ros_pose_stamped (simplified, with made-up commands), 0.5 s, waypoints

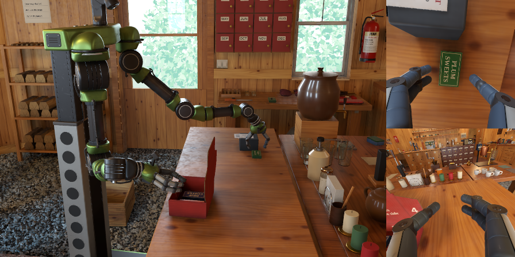R 477 -414 1051, 95 2 -31, 2 -100 -1, 40, tips 0 -29 145, 12 28 147, -12 28 146. L 720 480 884, -2 18 -98, 99 10 0, 71, tips 0 45 145, 12 -44 147, -12 -44 147. Base. Camera 772 -1631 1650, -19 93 -30, 98 19 -1
right_pose: {position: {x: 0.4770, y: -0.4144, z: 1.0508}, orientation: {x: -0.811, y: -0.005, z: -0.585, w: 0.007}}
right_gripper: {position: 0.0399}
right_thumb: {thumb_x: 0.0000, thumb_y: -0.0292, thumb_z: 0.1454}
right_index: {index_x: 0.0115, index_y: 0.0277, index_z: 0.1467}
right_middle: {middle_x: -0.0115, middle_y: 0.0280, middle_z: 0.1464}
left_pose: {position: {x: 0.7203, y: 0.4796, z: 0.8841}, orientation: {x: -0.667, y: -0.740, z: -0.060, w: 0.066}}
left_gripper: {position: 0.0714}
left_thumb: {thumb_x: 0.0000, thumb_y: 0.0446, thumb_z: 0.1453}
left_index: {index_x: 0.0115, index_y: -0.0438, index_z: 0.1465}
left_middle: {middle_x: -0.0115, middle_y: -0.0439, middle_z: 0.1469}
base: {forward: 0.0000, left: 0.0000, turn_left: 0.000}

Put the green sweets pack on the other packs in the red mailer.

right_pose: {position: {x: 0.4771, y: -0.4145, z: 1.0508}, orientation: {x: -0.810, y: -0.005, z: -0.586, w: 0.007}}
right_gripper: {position: 0.0394}
right_index: {index_x: 0.0115, index_y: 0.0279, index_z: 0.1468}
right_middle: {middle_x: -0.0115, middle_y: 0.0278, middle_z: 0.1465}
left_pose: {position: {x: 0.7208, y: 0.4832, z: 0.8396}, orientation: {x: -0.667, y: -0.740, z: -0.059, w: 0.066}}
left_gripper: {position: 0.0715}
left_thumb: {thumb_x: 0.0000, thumb_y: 0.0445, thumb_z: 0.1452}
left_index: {index_x: 0.0115, index_y: -0.0441, index_z: 0.1465}
left_middle: {middle_x: -0.0115, middle_y: -0.0442, middle_z: 0.1470}
base: {forward: 0.0000, left: 0.0002, turn_left: 0.000}
